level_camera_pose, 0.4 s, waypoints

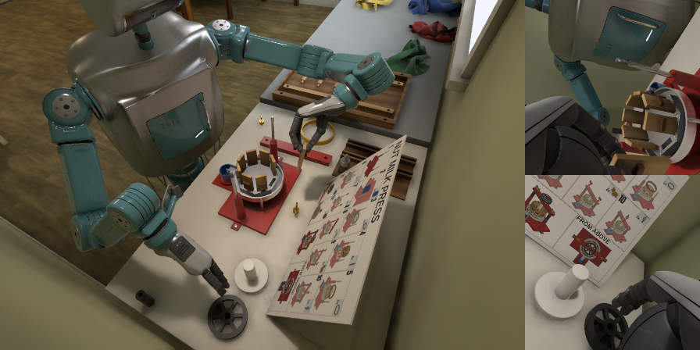R -168 608 220, 1 100 0, 79 0 -61, 96, tips 15 -12 123, 21 105 125, 4 106 125. L 74 501 491, -24 85 -46, 97 16 -20, 3, tips 15 -38 124, 20 -56 126, 3 -55 125. Base. Camera 1482, -5 78 63, 100 6 0
R458652305501600500579500439096t500500500i500500500m500500500 L519625373476585454597516480003t500500500i500500500m500500500 B500500500

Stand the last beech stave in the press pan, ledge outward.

R458652305500600500579500439096i500501499 L503636370461584462587520455000t501487496i500509497m501506497
